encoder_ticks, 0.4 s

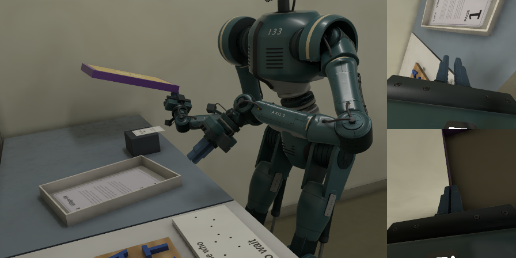R joints -18 2 36 103 -111 -79 -59, 156 -589 992, -30 -80 52, 93 -13 34, 2. L joints 39 44 -63 127 15 -66 -14, 469 93 943, 73 -30 -62, -67 -13 -73, 13. Torso joints 431. Base. Camera 1049 1135 1385, -47 -83 -29, -85 51 -9
1849,2071,2455,3215,787,1152,1379,2,2493,2549,1329,3491,2220,1297,1886,13,431,0,0,2048

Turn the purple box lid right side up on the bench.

1840,2084,2419,2975,715,1101,1452,0,2493,2549,1329,3491,2219,1297,1887,13,431,0,0,2048
